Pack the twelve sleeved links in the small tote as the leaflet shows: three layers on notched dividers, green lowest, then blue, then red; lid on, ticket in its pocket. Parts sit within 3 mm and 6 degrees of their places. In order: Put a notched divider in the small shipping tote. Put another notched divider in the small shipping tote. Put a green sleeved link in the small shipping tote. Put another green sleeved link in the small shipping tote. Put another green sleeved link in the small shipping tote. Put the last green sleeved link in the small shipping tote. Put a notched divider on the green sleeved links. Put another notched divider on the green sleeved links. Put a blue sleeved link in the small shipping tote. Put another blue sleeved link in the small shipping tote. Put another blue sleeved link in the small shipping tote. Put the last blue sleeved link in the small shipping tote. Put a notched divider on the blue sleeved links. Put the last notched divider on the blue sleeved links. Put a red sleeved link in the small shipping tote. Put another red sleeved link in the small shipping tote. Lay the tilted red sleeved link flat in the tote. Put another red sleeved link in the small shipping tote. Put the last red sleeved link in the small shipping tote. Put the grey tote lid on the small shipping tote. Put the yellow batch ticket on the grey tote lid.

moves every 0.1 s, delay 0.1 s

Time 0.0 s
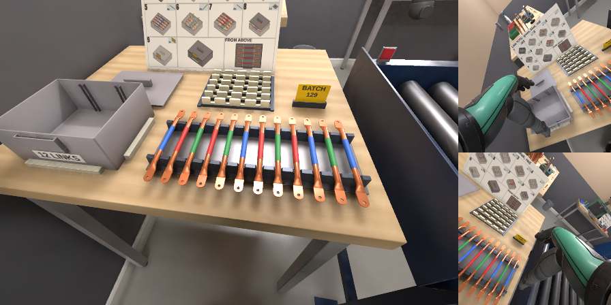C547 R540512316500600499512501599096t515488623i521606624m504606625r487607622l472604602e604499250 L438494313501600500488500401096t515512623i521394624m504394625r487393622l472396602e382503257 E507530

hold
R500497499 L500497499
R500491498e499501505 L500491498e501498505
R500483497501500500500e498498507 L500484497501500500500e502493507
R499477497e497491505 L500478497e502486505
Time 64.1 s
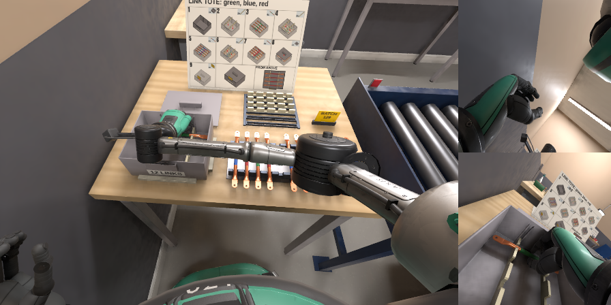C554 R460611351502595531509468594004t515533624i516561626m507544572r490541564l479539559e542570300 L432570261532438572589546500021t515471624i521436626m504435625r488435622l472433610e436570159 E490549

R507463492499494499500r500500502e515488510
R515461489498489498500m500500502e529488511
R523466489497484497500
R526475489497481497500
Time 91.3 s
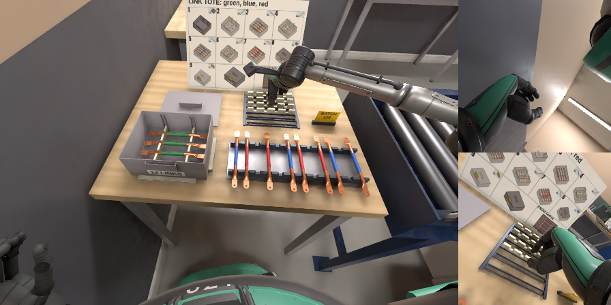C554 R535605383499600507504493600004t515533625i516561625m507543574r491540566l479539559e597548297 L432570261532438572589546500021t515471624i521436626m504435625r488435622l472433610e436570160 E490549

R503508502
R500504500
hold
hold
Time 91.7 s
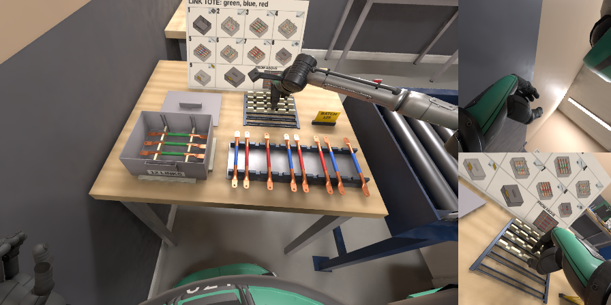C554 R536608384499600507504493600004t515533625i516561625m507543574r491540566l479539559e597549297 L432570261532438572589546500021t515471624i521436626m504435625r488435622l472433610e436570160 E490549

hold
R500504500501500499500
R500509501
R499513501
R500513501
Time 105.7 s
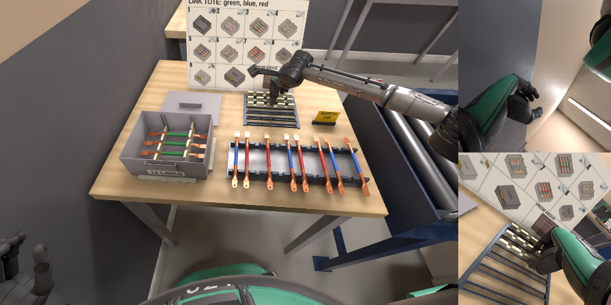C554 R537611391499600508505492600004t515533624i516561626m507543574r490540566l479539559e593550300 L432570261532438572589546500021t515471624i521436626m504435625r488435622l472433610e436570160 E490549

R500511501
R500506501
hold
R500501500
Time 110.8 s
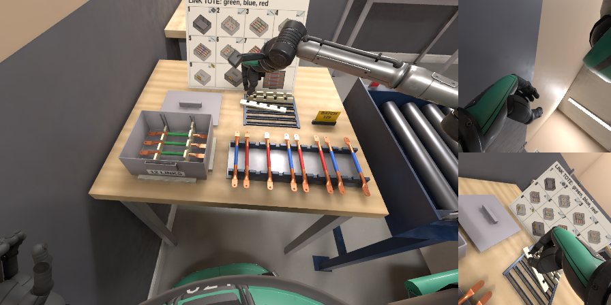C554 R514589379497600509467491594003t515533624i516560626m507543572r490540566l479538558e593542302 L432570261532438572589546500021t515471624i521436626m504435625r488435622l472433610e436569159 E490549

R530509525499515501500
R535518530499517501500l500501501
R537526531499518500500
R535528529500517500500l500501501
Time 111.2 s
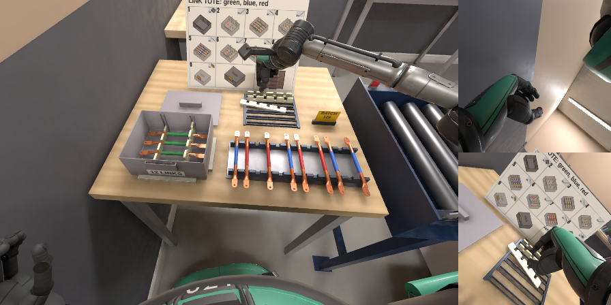C554 R526594388498600508485492599005t515532624i515561626m507543574r490540566l478539559e593544302 L432570261532438572589546500021t515471624i521436626m504435625r488435622l472433610e436569159 E490549

R528528523500514500500e492506503
R521525517500510500500
R512518511501506500500
R506514506
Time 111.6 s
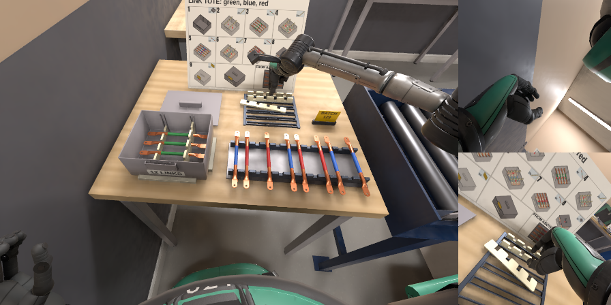C554 R536605397499600507503493600005t515532624i515561626m507543574r490540566l478539559e589546303 L432570261532438572589546500021t515471624i521436626m504435625r488435622l472433610e436569159 E490549

R503508503
R501503501500501500500
hold
hold
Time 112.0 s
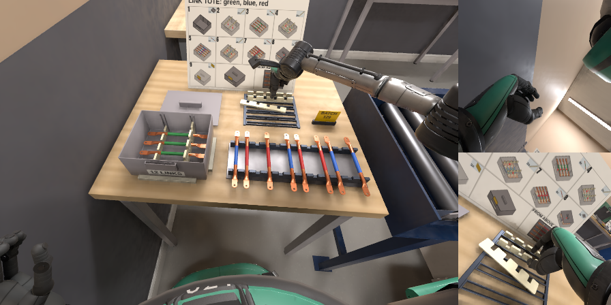C554 R537608398499600508505493600005t515532624i515561626m507543574r490540566l478539559e588548303 L432570261532438572589546500021t515471624i521436626m504435625r488435622l472433610e436569159 E490549

hold
R500503501
R500506502
R499510503
R499511503500500499500
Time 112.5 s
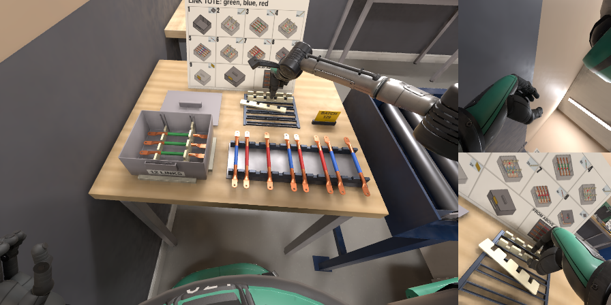C554 R537609399499600508505493600005t515532624i515561626m507543574r490540566l478539559e587549304 L432570261532438572589546500021t515471624i521436626m504435625r488435622l472433610e436569159 E490549

R500511502
R500509501
R500506500
R500504500
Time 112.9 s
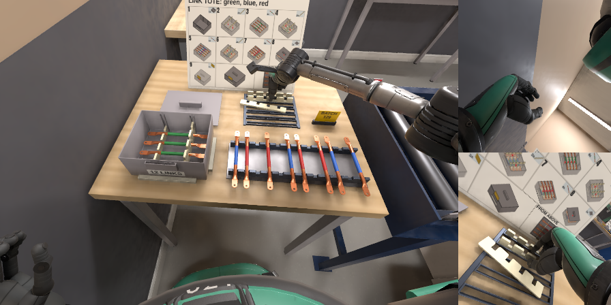C554 R537613400500600507505493600005t515532624i515561626m507543574r490540566l478539559e586550304 L432570261532438572589546500021t515471624i521436626m504435625r488435622l472433610e436569159 E490549

hold
hold
hold
Rt500505500i501494500
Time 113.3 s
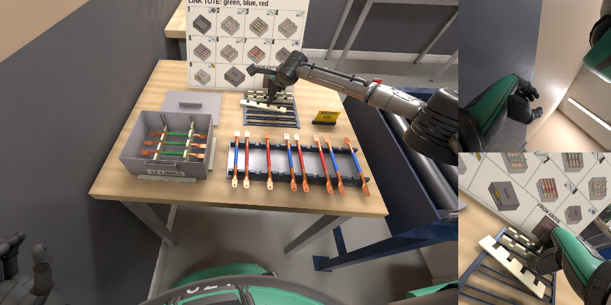C554 R537614400500600507505493600005t515532624i515561626m507543574r490540566l478539559e585551304 L432570261532438572589546500021t515471624i521436626m504435625r488435622l472433610e436569159 E490549

hold
Rt500505500i501494500
Rt500505500i500494500
Rt500502500
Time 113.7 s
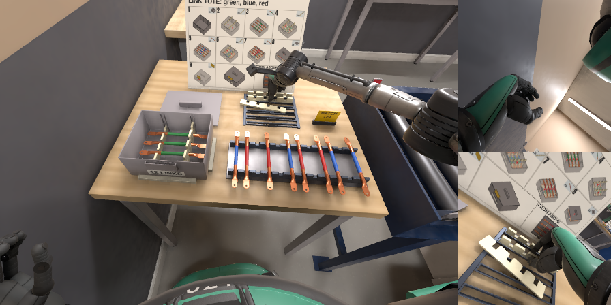C554 R537614400500600508505492600000t515536625i516556626m507543574r490540566l478539559e585551304 L432570261532438572589546500021t515471624i521436626m504435625r488435622l472433610e436569159 E490549

Rt501504498i501494498m500500499
Rt501509496i502491496m500500497r500500497l501500497
Rt501511496i502490496
R500497500t501512496m500500497
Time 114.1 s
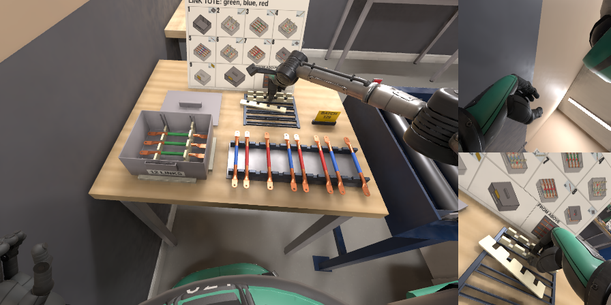C554 R537614400500600508505492600000t515537624i517554625m507543572r491541564l479539558e585551304 L432570261532438572589546500021t515471624i521436626m504435625r488435622l472433610e436569159 E490549

R500491500m500500497r499500497l501500498
R500489500m500500497l501500498
Rm500500497r500500497l500500498
Rt501510497m500500497r500500497l500500498
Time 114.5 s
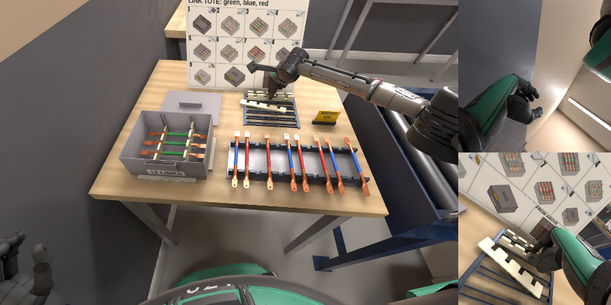C554 R537611400500600508505492600000t515538624i517554626m507543569r490540561l479539555e586550304 L432570261532438572589546500021t515471624i521436626m504435625r488435622l472433610e436569159 E490549

R500500500
Rm500500497r500501497l500501498
Rl501499500
Rm500500498
Rl501499501
Rl501499501
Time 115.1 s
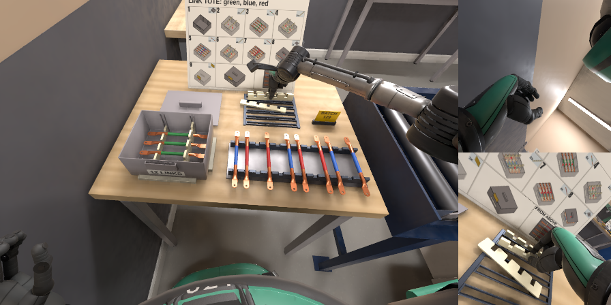C554 R537611400500600508505492600000t515538624i517554626m507543564r490541558l479538554e586550304 L432570261532438572589546500021t515471624i521436626m504435625r488435622l472433610e436569159 E490549

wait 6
R499495499
R497489498500499500500
R491480494500495501500
R484476489500491501500
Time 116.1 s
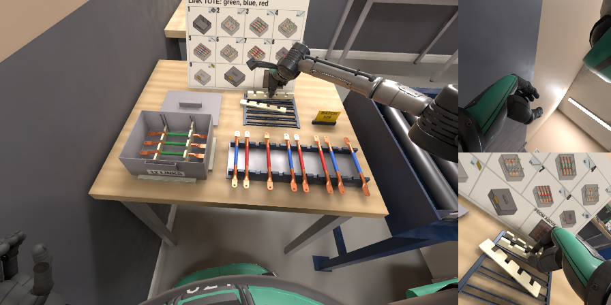C554 R535607399500600508502492600000t515538624i517554626m507543564r490541558l479538554e587549304 L432570261532438572589546500021t515471624i521436626m504435625r488435622l472433610e436569159 E490549

R474473482501487500500e510489498
R465475477501483500500e508490498
R460479474501480501500e506492498
R460482473501480501500
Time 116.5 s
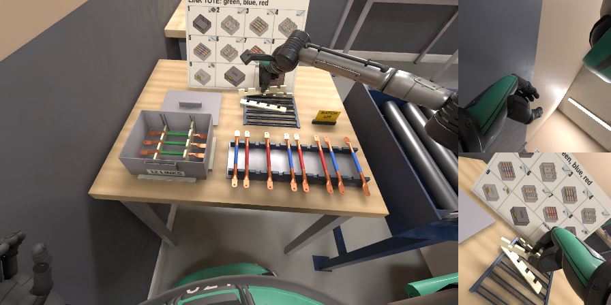C554 R525600389498600509486491599000t515538624i517554626m507543564r490541558l479538554e589547300 L430571260533438571589546499021t515471624i521436626m504435625r488435622l472433610e433571158 E490549

R460485472501480500500
R459487473501480500500
R459488473502479501500
R459489473502480501500
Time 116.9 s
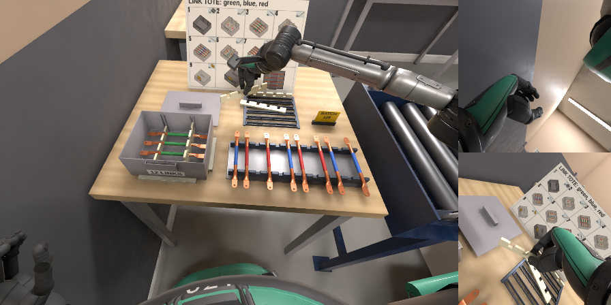C554 R509593381495599510458489590000t515538624i517554626m507543564r490541558l479538554e590544303 L432570261532438572589546500021t515471624i521436626m504435625r488435622l472433610e436570160 E490549

R460490473501480500500e493496505
R459490473501480500500e490495507
R459490473501480500500
R459491472501480501500
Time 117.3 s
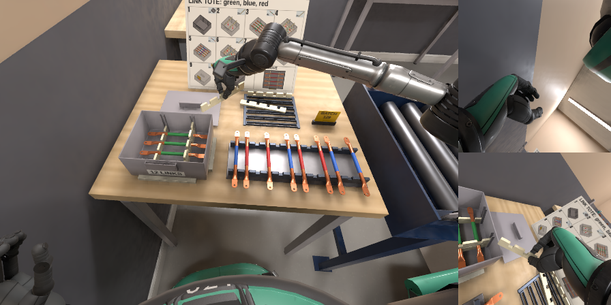C554 R490588368491599510432487572000t515538624i517554626m507543564r490541558l479538554e586543306 L432570261532438572589546500021t515471624i521436626m504435625r488435622l472433610e436570159 E490549

R459491473502480501500
R459493472502480500500
R459493472501480500500
R459494473501480500500e478498509
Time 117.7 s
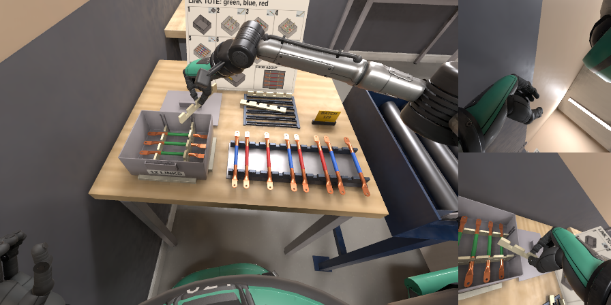C554 R476585358489599510417485553000t515538624i517554626m507543564r490541558l479538554e581543308 L432570261532438572589546500021t515471624i521436626m504435625r488435622l472433610e436569159 E490549

R459496473501480501500e476498508
R460498473502481501500
R462499474502482501500
R465503476501483500500
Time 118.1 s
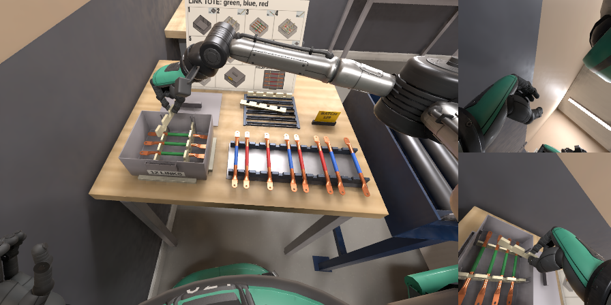C554 R460584347486599509406484528000t515538624i517554626m507543564r490541558l479538554e571543311 L432570261532438572589546500021t515471624i521436626m504435625r488435622l472433610e436570159 E490549

R471506481501486500500
R478510486501489500500
R487511491
R494509495500497501500
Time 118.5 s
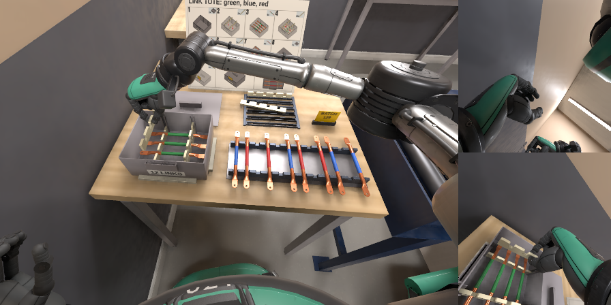C554 R449587339484599507402484510000t515538624i517554626m507543564r490541558l479538554e562545312 L432570261532438572589546500021t515471624i521436626m504435625r488435622l472433610e436570160 E490549

R499505499
hold
hold
hold
R500503500500501499500
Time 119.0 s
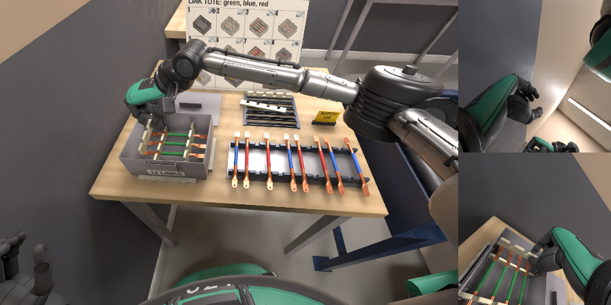C554 R448589339483598507402483509000t515538624i517554626m507543564r490541558l479538554e560547312 L432570261532438572589546500021t515471624i521436626m504435625r488435622l472433610e436570159 E490549

R500507500501502499500
R500509499501502499500
R501508499500502499500
R500505500498501500500
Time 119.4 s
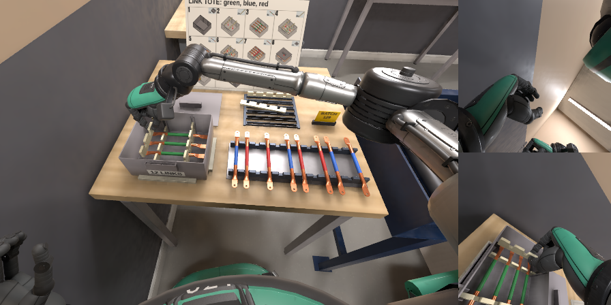C554 R448592338485599508402484512000t515538624i517554626m507543564r490541558l479538554e560548312 L432570261532438572589546500021t515471624i521436626m504435625r488435622l472433610e436570160 E490549

R500503500497501500500
R500503500496500501500
R500503500496500501500
R500504501
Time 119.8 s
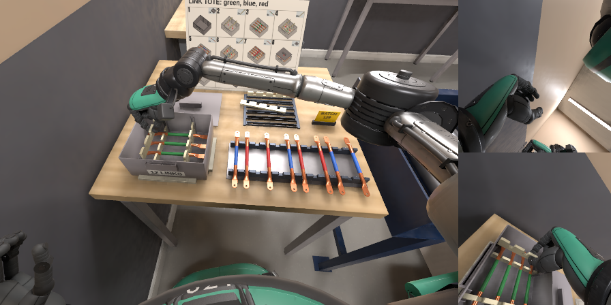C554 R448594338484599504402484513000t515538624i517554626m507543564r490541558l479538554e560549311 L432570261532438572589546500021t515471624i521436626m504435625r488435622l472433610e436570160 E490549

R500504501
R500506500
R500507500e499499501
R500509500
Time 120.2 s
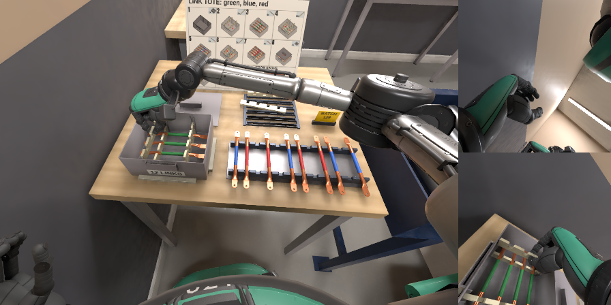C554 R448596338484599502402484513000t515538624i517554626m507543564r490541558l479538554e560550311 L432570261532438572589546500021t515471624i521436626m504435625r488435622l472433610e436570160 E490549

R500512500
R500517500
R500519500
R500517500500499499500
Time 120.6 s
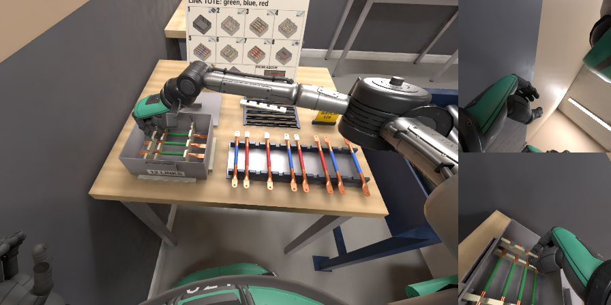C554 R448602338484599502402484513000t515538624i517554626m507543564r490541558l479538554e559552310 L432570261532438572589546500021t515471624i521436626m504435625r488435622l472433610e436569159 E490549

R500514500
R500510500
R501507500
hold
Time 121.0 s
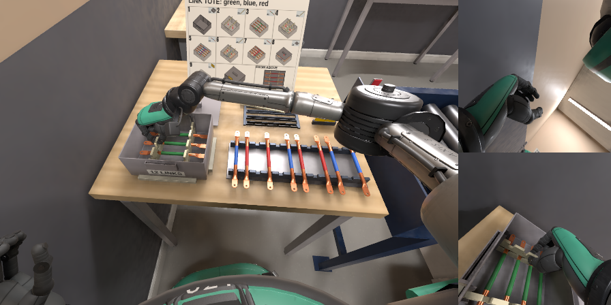C554 R448607338485599502402485512000t515538624i517554626m507543564r490541558l479538554e558554310 L432570261532438572589546500021t515471624i521436626m504435625r488435622l472433610e436569159 E490549

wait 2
Rt501505498i501495498l500500501
Rt501500500i500499500l500500501
Rt500499500i500501500l501500500
Rt500498500i500501500l501500500
Rt500498500i500502500
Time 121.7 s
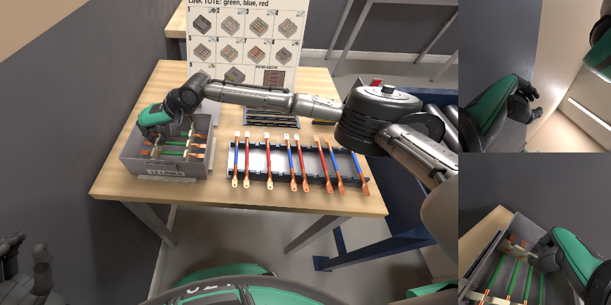C554 R448607338485599502402485512000t515537624i517556626m507543564r490541557l479538554e558554310 L432570261532438572589546500021t515471624i521436626m504435625r488435622l472433610e436569159 E490549

Rt500497500i500502500
Rt500497500i499505499m500500502r500500502l500500501
Rr500498503l500500502
Rm500500507r500499506l500501504
